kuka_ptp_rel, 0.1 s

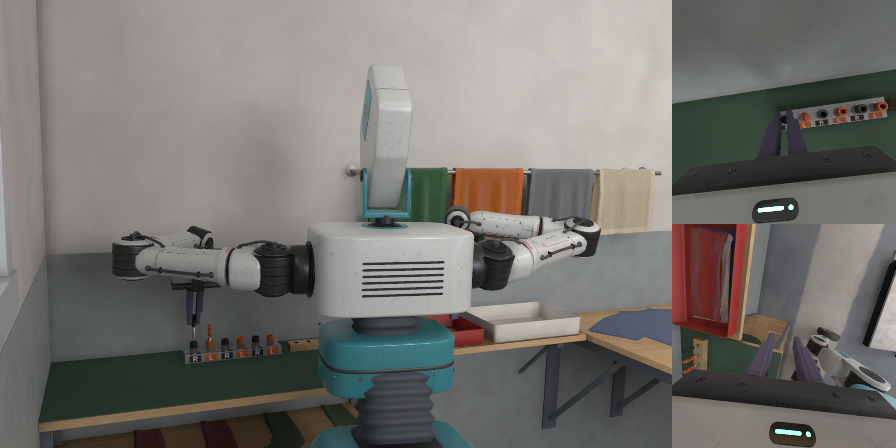R joints 113 72 -96 139 -82 93 -36, 327 -268 170, 14 -2 -99, -97 -22 -13, 34. L joints 94 70 -94 101 -103 73 -139, 537 404 117, 37 5 -93, 14 -99 0, 10. Torso joints 328. Base. Camera -1198 391 609, 97 -22 -13, -22 -98 2

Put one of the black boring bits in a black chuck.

L: PTP_REL {A1 -0.19, A2 0.23, A3 -0.05, A4 0.18, A5 0.02, A6 -0.35, A7 -0.52}
L: GRIP(0.3)
